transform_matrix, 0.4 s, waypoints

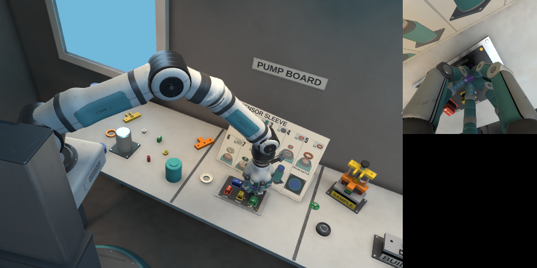R 336 -582 797, 4 -2 -100, -98 22 -4, 8, tips 0 -13 146, 14 -3 145, 5 10 144, -7 9 145, -15 -4 146. Base. Camera -483 -491 1754, 74 11 -67, 21 -98 6
matrix: -0.218 -0.975 0.042 0.336 -0.976 0.217 -0.017 -0.582 0.008 -0.045 -0.999 0.797; gripper: 0.008; thumb: 0.000 -0.013 0.146; index: 0.014 -0.003 0.145; middle: 0.005 0.010 0.144; ring: -0.007 0.009 0.145; little: -0.015 -0.004 0.146
base: 0.000 0.000 0.000

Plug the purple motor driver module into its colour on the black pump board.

matrix: -0.218 -0.975 0.036 0.335 -0.976 0.218 -0.006 -0.580 -0.002 -0.036 -0.999 0.794; gripper: 0.000; thumb: 0.000 -0.006 0.142; index: 0.005 0.000 0.140; middle: 0.000 0.003 0.139; ring: -0.002 0.002 0.140; little: -0.005 -0.001 0.141
